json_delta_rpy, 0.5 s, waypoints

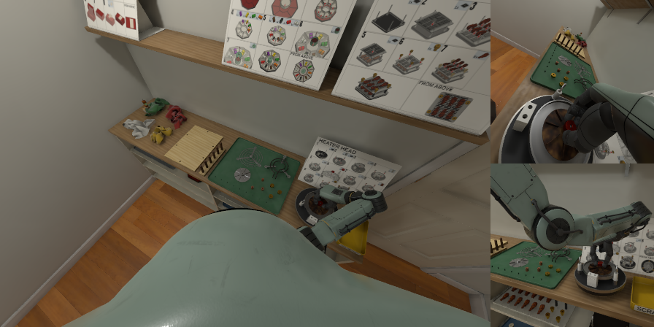R 373 -437 972, 0 0 -100, 81 59 0, 17, tips 19 36 148, 31 72 150, 8 74 149, -13 52 67. Base. Camera 101 -8 1807, 56 -5 -83, -10 -100 0

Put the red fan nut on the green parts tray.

{"arm": {"position": {"x": 0.0, "y": 0.0, "z": 4.0}, "rotation": {"roll": 0.2, "pitch": 0.2, "yaw": -0.2}, "grip": 0.03, "thumb": {"thumb_x": -0.3, "thumb_y": 12.9, "thumb_z": -3.7}, "index": {"index_x": -0.9, "index_y": -6.6, "index_z": -2.3}, "middle": {"middle_x": 0.0, "middle_y": -5.4, "middle_z": -2.1}, "ring": {"ring_x": 0.0, "ring_y": -0.9, "ring_z": -0.1}}, "base": {"forward": 0.2, "left": 0.1, "turn_left": 0.0}}
